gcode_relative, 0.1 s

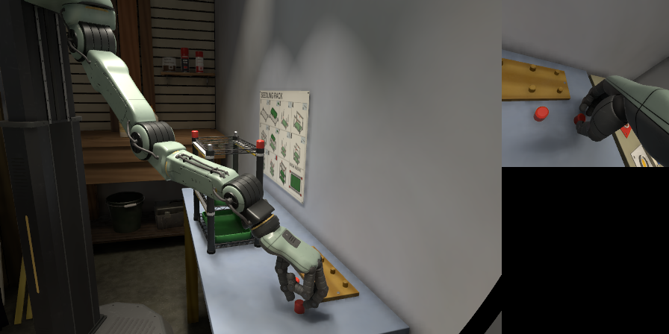R 735 -382 36, 3 -1 -100, 95 -32 3, 22, tips 20 38 148, 30 79 149, 8 78 149, -13 49 78. Base. Camera 685 -1016 476, -9 97 -23, 99 10 2

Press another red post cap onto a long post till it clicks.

G91 G1 X0.1 Y-0.4 Z-4.4 A0.0 B0.0 C0.0 S13.6
M100 (thumb) 1.1 8.1 -1.6
M100 (index) -0.5 -5.2 -1.5
M100 (middle) 0.0 -4.2 -1.5
M100 (ring) 0.0 0.8 -3.6
